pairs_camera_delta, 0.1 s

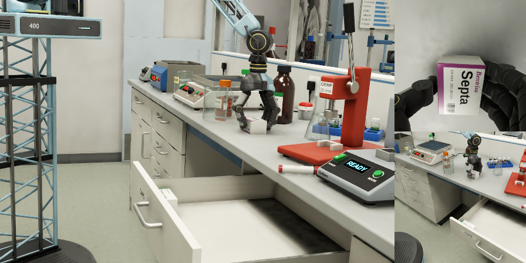R 199 -31 1703, -5 98 20, 95 -2 31, 57, tips 0 -42 176, 30 39 178, 0 39 178, -30 39 178. Camera 1269, 5 -98 -20

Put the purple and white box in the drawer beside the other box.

position x=+0 y=-2 z=+0 grip=-16 thumb thumb_x=+0 thumb_y=+7 thumb_z=-1 index index_x=+0 index_y=-4 index_z=-1 middle middle_x=+0 middle_y=-5 middle_z=+0 ring ring_x=+0 ring_y=-4 ring_z=-1
